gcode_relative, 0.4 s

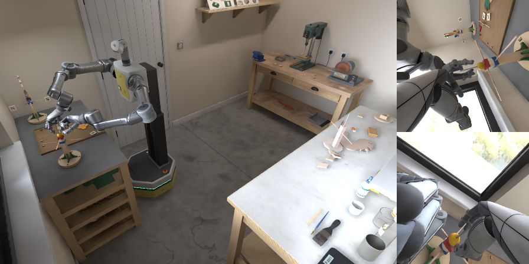R 691 193 1142, 3 3 -100, 100 -8 3, 39, tips 14 23 134, 26 78 136, 7 79 136, -11 43 71. L 678 313 1194, 92 13 -37, -19 97 -12, 13, tips 16 -31 122, 18 -71 124, 7 -47 80, -11 -44 71. Base. Camera 750 1804 2081, -50 -63 -59, -78 62 0

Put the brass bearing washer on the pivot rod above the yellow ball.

T1 G91 G1 X0.9 Y-19.8 Z14.4 A0.0 B0.0 C0.0 S39.2
T2 G91 G1 X0.3 Y-0.4 Z-0.1
